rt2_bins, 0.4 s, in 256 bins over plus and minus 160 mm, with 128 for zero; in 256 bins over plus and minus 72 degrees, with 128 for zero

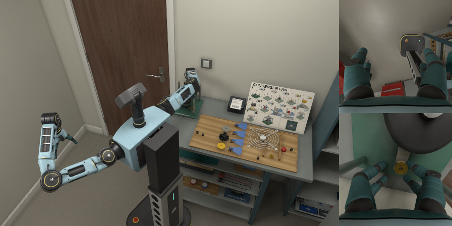R 240 -722 42, -7 7 -99, 82 57 -2, 38, tips 19 -25 131, 19 29 132, -19 26 131, -19 -26 131. L 339 322 314, 0 0 -100, 0 -100 0, 112, tips 19 66 131, 19 -66 131, -19 -66 131, -19 66 131. Base. Camera -752 657 1457, 48 -54 -69, -77 -64 -4

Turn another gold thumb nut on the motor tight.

0 148 134 129 127 122 128 176 129 127 128 128 127 128 128 128 128 128 128 128 128 127 128 128 128 128 0 128 128 128 128 128 128 128 128 128 128 128 128 128 128 128
